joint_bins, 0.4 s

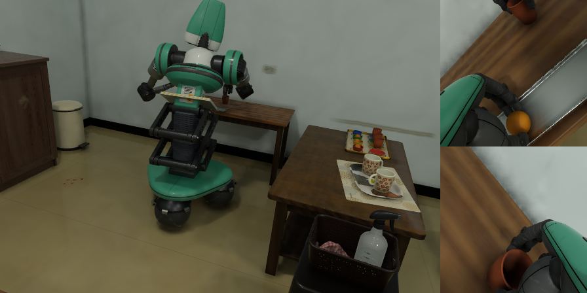R joints 79 7 -43 65 24 -65 21, 760 -25 548, 0 0 -100, 97 26 0, 49, tips 15 12 124, 23 75 125, 6 77 126, -10 40 61, -21 39 55. L joints 42 35 -29 119 22 -74 26, 574 141 528, 0 1 -100, -97 26 0, 28, tips 15 -25 125, 24 -68 126, 6 -68 125, -10 -40 60, -21 -40 55. Torso joints 15. Base. Camera -1747 -609 1183, 90 21 -38, 26 -96 8

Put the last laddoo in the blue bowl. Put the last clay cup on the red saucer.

135 137 137 146 133 106 129 90 128 128 128 128 128 128 128 128 128 128 129 126 128 129 126 143 127 134 138 137 104 129 35 128 128 128 129 127 128 128 128 128 128 127 126 127 127 126 128 128 128 128
